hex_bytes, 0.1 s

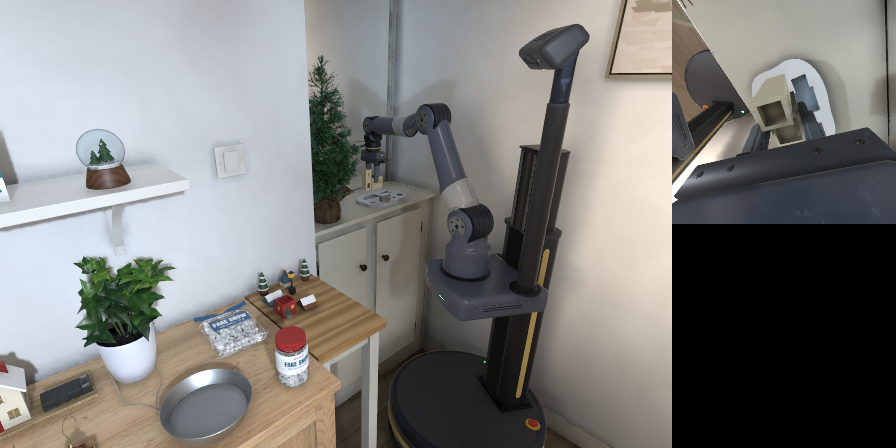R 146 436 1609, 0 100 -1, -54 1 84, 40. Base. Camera 648, -1 37 93, 100 2 0

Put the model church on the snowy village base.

7A88808687FA801798FEA800800800
